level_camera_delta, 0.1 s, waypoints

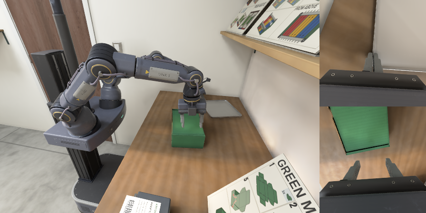R 144 397 530, 11 99 1, 98 -11 -16, 68. L 353 541 1050, 42 91 3, 8 0 -100, 3. Base. Camera 1381, 0 50 87, 100 0 0

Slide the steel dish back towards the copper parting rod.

R470497444502517474463 L500501499500500500527 B500500500
